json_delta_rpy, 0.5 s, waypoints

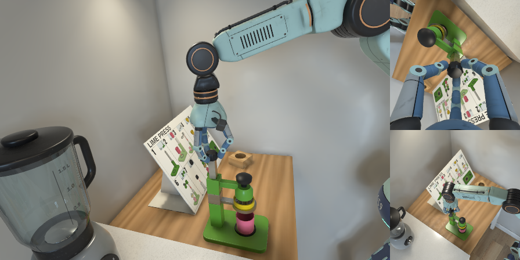R 572 180 1106, 0 -1 -100, 99 11 0, 30, tips 0 -24 147, 22 9 147, -17 14 146. Base. Camera 400 694 1402, 35 -86 -38, -94 -34 -11

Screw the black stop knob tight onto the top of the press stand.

{"arm": {"position": {"x": -0.1, "y": 0.4, "z": -0.3}, "rotation": {"roll": -0.1, "pitch": 0.0, "yaw": 0.0}, "grip": 0.31, "thumb": {"thumb_x": 0.0, "thumb_y": -6.0, "thumb_z": 0.1}, "index": {"index_x": 4.7, "index_y": 5.4, "index_z": -0.5}, "middle": {"middle_x": -8.4, "middle_y": 1.7, "middle_z": 0.0}}, "base": {"forward": 0.1, "left": 0.0, "turn_left": 0.0}}
